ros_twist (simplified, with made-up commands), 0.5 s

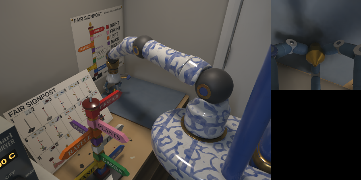R 644 -233 25, 0 0 -100, -1 100 0, 28, tips 0 -24 132, 19 11 133, -18 10 133. Base. Camera -6 576 715, 44 -72 -54, -85 -53 1

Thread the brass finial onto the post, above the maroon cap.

twist: {linear: {x: 0.000, y: 0.000, z: 0.023}, angular: {x: 0.00, y: 0.00, z: 0.00}}
gripper: {position: 0.012}
thumb: {thumb_x: 0.000, thumb_y: 0.004, thumb_z: 0.000}
index: {index_x: -0.002, index_y: -0.003, index_z: -0.001}
middle: {middle_x: 0.004, middle_y: -0.002, middle_z: -0.002}
cmd_vel: {linear: {x: 0.000, y: 0.000}, angular: {z: 0.000}}
